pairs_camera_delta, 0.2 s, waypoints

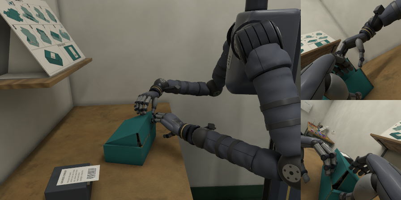R -12 66 1022, -17 93 -34, -43 -38 -82, 58, tips 15 11 125, 21 84 125, 4 83 125, -13 84 122, -27 86 109. L 48 118 978, -50 42 75, 44 88 -20, 56, tips 15 -12 124, 21 -82 125, 4 -82 125, -13 -82 121, -28 -84 109. Base. Camera 487, -4 -95 -31

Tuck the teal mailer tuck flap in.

R: position x=+6 y=+9 z=+3 rotation rx=+4.3 ry=+0.3 rz=-1.0 grip=-2 thumb thumb_x=+0 thumb_y=+0 thumb_z=+0 index index_x=+0 index_y=-3 index_z=+0 middle middle_x=-1 middle_y=+0 middle_z=+0 ring ring_x=+0 ring_y=+0 ring_z=+0 little little_x=+0 little_y=+0 little_z=+0 | L: position x=+7 y=-61 z=-41 rotation rx=+0.1 ry=+0.1 rz=-0.1 grip=-13 thumb thumb_x=+0 thumb_y=-10 thumb_z=+0 index index_x=+0 index_y=+7 index_z=+0 middle middle_x=+0 middle_y=+6 middle_z=+0 ring ring_x=+0 ring_y=+5 ring_z=+0 little little_x=+0 little_y=+6 little_z=+0 | base forward=+0 left=+0 turn_left=+0.0
